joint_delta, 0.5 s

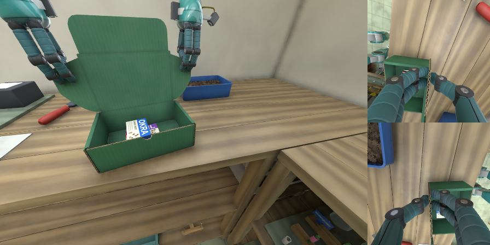R joints 98 51 -82 71 105 -83 -142, 567 -182 182, -2 10 -99, -100 -2 2, 0, tips 0 -5 145, 12 9 146, -12 9 146. L joints 92 41 -66 70 92 -91 -127, 561 113 178, -2 -8 -100, 100 9 -2, 0, tips 0 7 145, 12 -6 146, -12 -7 146. Torso joints 478. Base. Head -21 34. Camera 191 -32 250, 77 -30 -56, -36 -93 0

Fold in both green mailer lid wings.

R517529474567501531714501t500525484i500479490m500480490 L494519503560488507709500t500475485i500518490m500520489 B500500500
